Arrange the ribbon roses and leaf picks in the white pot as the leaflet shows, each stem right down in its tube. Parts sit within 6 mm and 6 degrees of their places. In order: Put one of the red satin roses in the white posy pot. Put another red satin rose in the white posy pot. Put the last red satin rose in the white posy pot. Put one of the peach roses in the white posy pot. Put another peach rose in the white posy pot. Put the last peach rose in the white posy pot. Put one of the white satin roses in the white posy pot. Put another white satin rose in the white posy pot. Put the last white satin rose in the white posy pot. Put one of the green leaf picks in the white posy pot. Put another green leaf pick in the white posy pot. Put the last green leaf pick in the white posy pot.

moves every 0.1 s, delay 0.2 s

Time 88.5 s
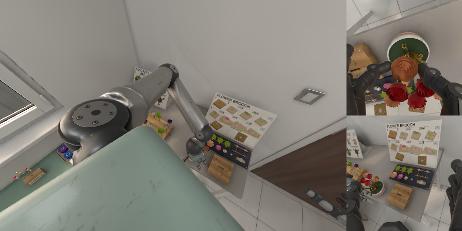C552 R618606254495544590597525493126t500425645i523574647m500574647r477574647e583607135 L531679309512598516443494582036t500528645i523422645m500474646r477413642e493572357 E549552

L499499500i500487491r500493495
L497493498i500488491r500493494
L495485496t500502500i500491493m500498500r500495495
L486480499501503501500r500495495
L476479507501506502500i500497498
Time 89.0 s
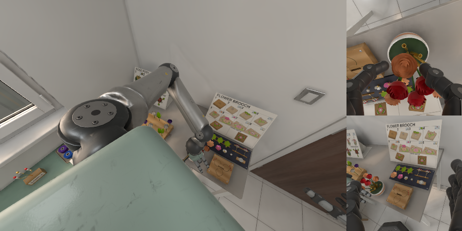C552 R618606254495544590597525493126t500425645i523574647m500574647r477574647e583607135 L530677309512598516443494582044t500532645i523402633m500470646r477402633e493572357 E549552

L464483520501513505500m500499501
L456490532502520508500i500499499e446480515
L452495537502526510500e436483511
L453498538501529511500e429492504
L455500538501530512500e432494499
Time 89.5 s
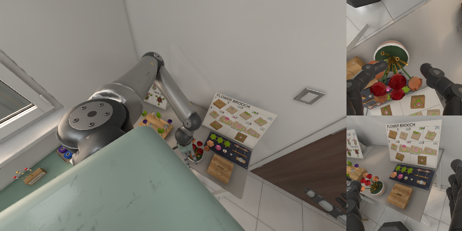C552 R618606254495544590597525493126t500425645i523574647m500574647r477574647e583607135 L513669318507598516465488593048t500533644i523398629m500468647r477398629e478563362 E549552

L457501538500531513500
L459502537499531512500e448495489
L459503536498531512500e452499487
L459503537498531512500
L458505539497531512500
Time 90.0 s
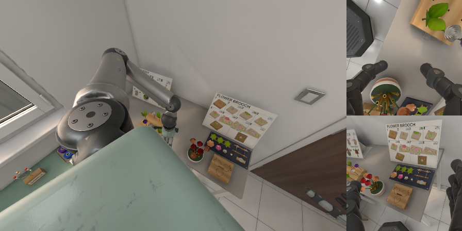C552 R618606254495544590597525493126t500425645i523574647m500574647r477574647e583607135 L490670339494599514523488597048t500533644i523397629m500468647r477398629e443559361 E549552

L457506539496530512500
L457507540495529511500
L459508538496525509500
L462508534496520508500
L471508525498513505500
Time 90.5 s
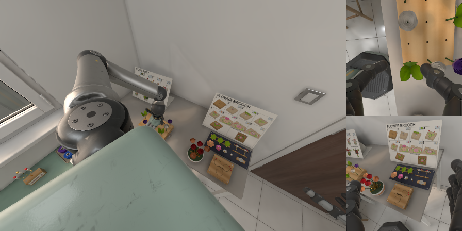C552 R618606254495544590597525493126t500425645i523574647m500574647r477574647e584607135 L467673360481597513571505570048t500533644i523397629m500468647r477398629e424558354 E549552

L482507515499506502500
L491505507
L497501502
hold
hold
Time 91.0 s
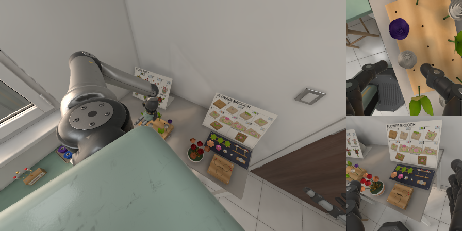C552 R618606254495544590597525493126t500425645i523574647m500574647r477574647e584607135 L456677371477596513581512557048t500533644i523397629m500468647r477398629e419558350 E549552

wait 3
L501500498
hold
L500499499
hold
hold
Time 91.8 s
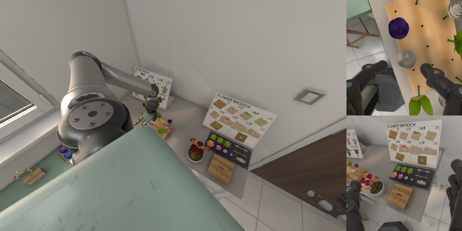C552 R618606254495544590597525493126t500425645i523574647m500574647r477574647e584607135 L456677370477596513581512557048t500533644i523397629m500468647r477398629e419558351 E549552

L500507500
L500516500
L499520501
L499520501t500499501m500502500
L499517500499500500500t500495501m500506500
L499513499t500492500m500509499
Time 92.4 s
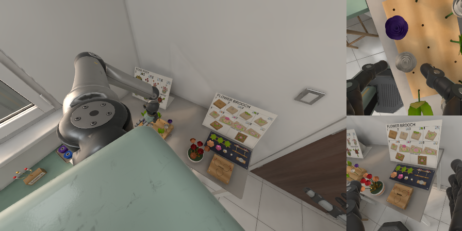C552 R618606254495544590597525493126t500425645i523574647m500574647r477574647e584607135 L456683371477596513581512557048t500533644i523397629m500468647r477398629e422559352 E549552

L499507499500500500500t500489500m500511500
L499503499t500497499i500501501m500505499r500500501
L500500499t500494498i500504504m500509497r500502502
Lt500491497i500506505m500515495r500506505
Lt500490497i500506505m500515495r500506505
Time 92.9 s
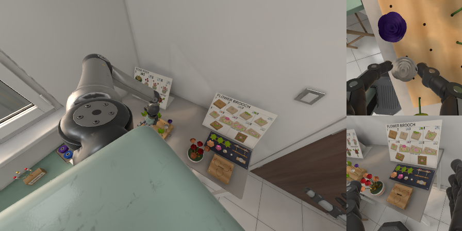C552 R618606254495544590597525493126t500425645i523574647m500574647r477574647e584607135 L456689371476596512581513557033t500526645i523397629m500475647r477397629e426562354 E549552

Lt500489497i500506505m500515495r500506505
L499497499i500506505r500506505
L500490499i500507505r500507505
L501482499r500507504
L501474499r500507504
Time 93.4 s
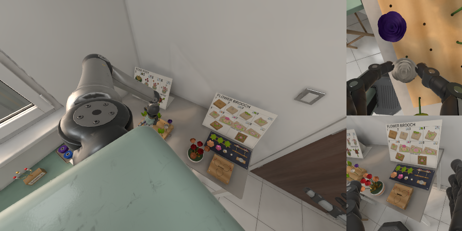C552 R618606254495544590597525493126t500425645i523574647m500574647r477574647e584607135 L456689371476596512581513557030t500526644i523405636m500477646r477405635e426561354 E549552

L502467501i500504502r500507504
L511462508501498498500i500505503r500507504
L522460514502496495500i500505503r500507504
L532461514502493493500i500505503r500507503
L540462509501489490500
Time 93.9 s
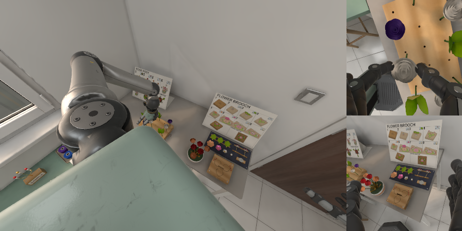C552 R618606254495544590597525493126t500425645i523574647m500574647r477574647e584607135 L459674373478597513581511558030t500525644i523413641m500477646r477415642e419557351 E549552

L545470495499486486500
L543481479497484484500
L538491464495483484500
L531501454493483485500
L526508449492484486500
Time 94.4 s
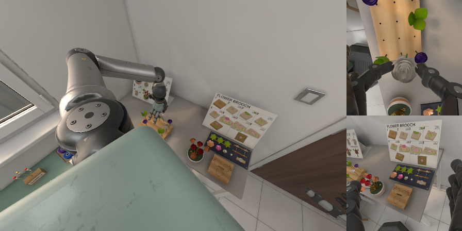C552 R618606254495544590597525493126t500425645i523574647m500574647r477574647e583607134 L480658373497599510566495575030t500525644i523418644m500477646r477422645e418555350 E549552

L523511448491486488500
L524513447491487489500
L526514448491488489500
L528514450492489490500
L531513453493491492500e525508514
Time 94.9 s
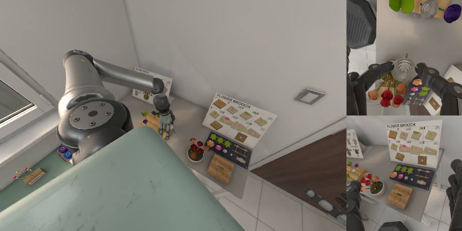C552 R618606254495544590597525493126t500425645i523574647m500574647r477574647e584607135 L495661349517599499543493590030t500525644i523418644m500477646r477422645e416556349 E549552

L531512461495495496500
L529510473498498498500
L520511484
L511510492
L503506497
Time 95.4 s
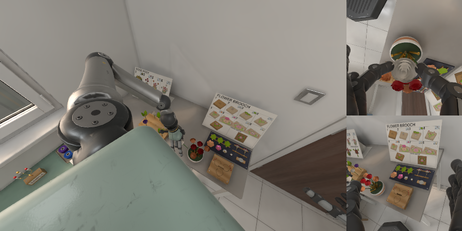C552 R618607254495544590597525493126t500425645i523574647m500574647r477574647e584607135 L512668325530595492527500596030t500525644i523418644m500477646r477422645e430561356 E549552

L499502499
hold
hold
L500499500
hold
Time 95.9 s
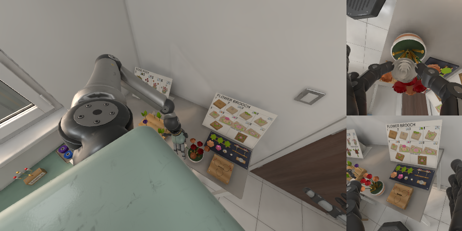C552 R618606254495544590597525493126t500425645i523574647m500574647r477574647e583607135 L515672323530595492527500596030t500525644i523418644m500477646r477422645e435563358 E549552

L500499500
hold
L499499500
hold
hold
hold
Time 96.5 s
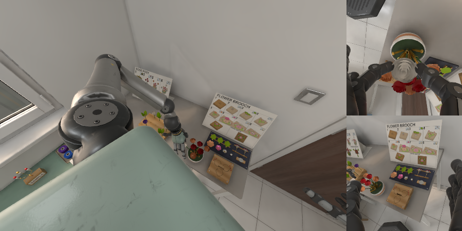C552 R618606254495544590597525493126t500425645i523574647m500574647r477574647e583607135 L515671323530595492527500596030t500525644i523418644m500477646r477422645e435563358 E549552

L501503498501500500500
L503506497501500501500
L504506498
L504505499
L503506499
L503508499
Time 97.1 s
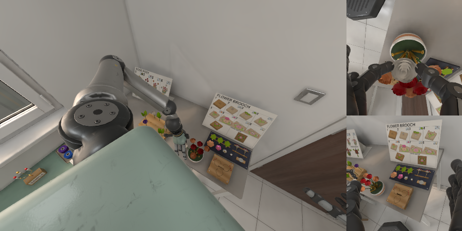C552 R618607254495544590597525493126t500425645i523574647m500574647r477574647e583607135 L517674323529595493527499596030t500525644i523418644m500477646r477422645e438565359 E549552

L504510499
L506511499
L506509499
L504508499
L503506499e510502502
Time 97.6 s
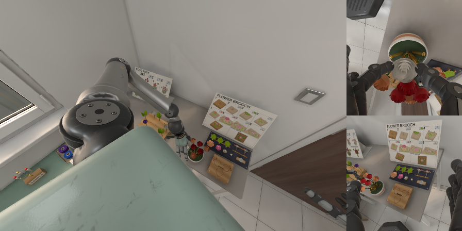C552 R618606254495544590597525493126t500425645i523574647m500574647r477574647e583607135 L520679322529595492527499596030t500525644i523418644m500477646r477422645e443568360 E549552

L503505499
hold
hold
hold
Lt500491498m500513497
Lt500496499m500505499
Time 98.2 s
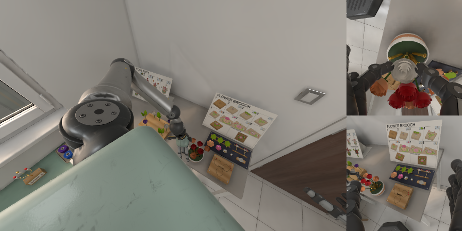C552 R618606254495544590597525493126t500425645i523574647m500574647r477574647e584607135 L521681322529595493527499596030t500525644i523418644m500477646r477422645e446569360 E549552

Lt500501500m500500501
Lm500500499
Lt500501500m500500499
Lt500501500m500500499
Lt500503500i500499499m500498500r500498499
Lt500506500i500494497m500495500r500493497
Li500488492m500494500r500487493
Lt500503500i500485490r500486492
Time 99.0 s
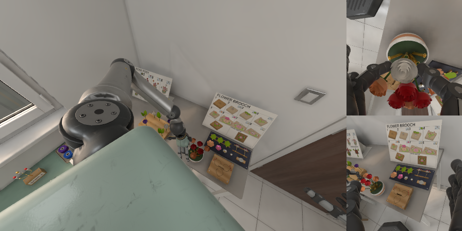C552 R618606254495544590597525493126t500425645i523574647m500574647r477574647e584607135 L522681322529595493527499596034t500527644i523418644m500475646r477422645e446569360 E549552

Li500490492m500498501r500487491
L495493500i500491493r500489493
L490485501t500502500i500493494m500499500r500492494
L483479508503505501500i500493494m500499500r500494495
L476477516507512503500i500496496
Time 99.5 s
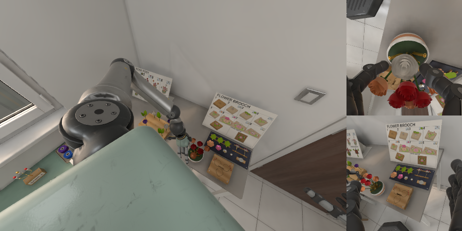C552 R618606254495544590597525493126t500425645i523574647m500574647r477574647e583607135 L521680322529595492527499596044t500532644i523404635m500469647r477404634e445568360 E549552

L472482525510520506500i500496497r500496496
L472489531513527508500r500496496
L474495534513530510500r500494494
L476498533512531511500i500499499e502491501
L478500532511531512500
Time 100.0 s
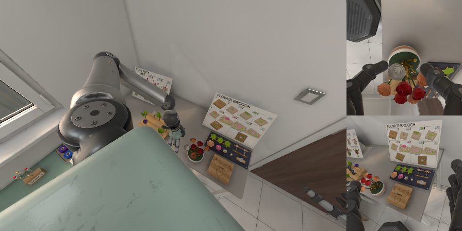C552 R618606254495544590597525493126t500425645i523574647m500574647r477574647e584607135 L509671333521598499553489584047t500533644i523399630m500469647r477402633e434561358 E549552

L479501532511531513500r500496496
L479503532509531513500
L479504533508531514500
L477506534506529514500
L477508536505528514500
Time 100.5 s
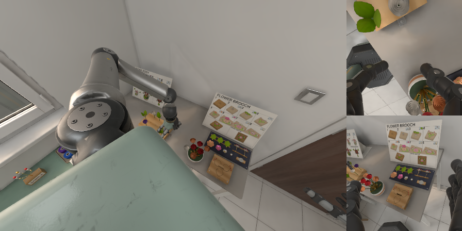C552 R618606254495544590597525493126t500425645i523574647m500574647r477574647e584607135 L496671351502599511593494537047t500533644i523397629m500469647r477401633e434558358 E549552

L481510529503520510500r500496496
L487510519502511506500
L493506509
L498502503501501501500
Lr500496496
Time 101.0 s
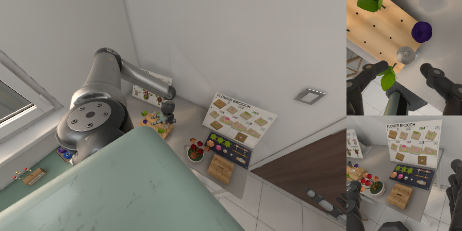C552 R618606254495544590597525493126t500425645i523574647m500574647r477574647e584607134 L486676367489597520599512496047t500533644i523397629m500469647r477402633e436558359 E549552

hold
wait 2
Lr500494494
L499500498
Lr500496496
Lr500496496
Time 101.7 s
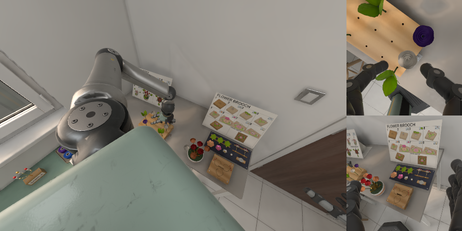C552 R618606254495544590597525493126t500425645i523574647m500574647r477574647e584607135 L486677369488597521599513495047t500533644i523397629m500469647r477402633e437559359 E549552

L499499499
Lr500496496
L499502499
L500510499
L501517500499500501500
L501521500499500502500r500496496
L501520499t500498500m500503500
